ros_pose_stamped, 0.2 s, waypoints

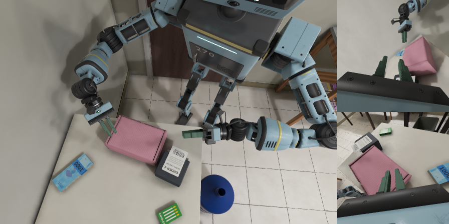R 623 -220 139, 31 70 -65, 91 -41 -1, 13. L 494 60 200, 59 -81 -1, -41 -29 -86, 31. Base. Camera 760 120 921, -39 -21 -90, -51 86 2
right_pose: {position: {x: 0.6232, y: -0.2199, z: 0.1393}, orientation: {x: -0.764, y: -0.491, z: -0.350, w: 0.230}}
right_gripper: {position: 0.0130}
left_pose: {position: {x: 0.4939, y: 0.0599, z: 0.2004}, orientation: {x: -0.390, y: 0.593, z: -0.703, w: 0.037}}
left_gripper: {position: 0.0308}
base: {forward: 0.0000, left: 0.0000, turn_left: 0.000}

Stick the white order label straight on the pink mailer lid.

right_pose: {position: {x: 0.6236, y: -0.2206, z: 0.1390}, orientation: {x: -0.764, y: -0.491, z: -0.350, w: 0.230}}
left_pose: {position: {x: 0.4933, y: 0.0640, z: 0.1844}, orientation: {x: -0.420, y: 0.606, z: -0.668, w: 0.097}}
base: {forward: 0.0000, left: 0.0001, turn_left: 0.000}
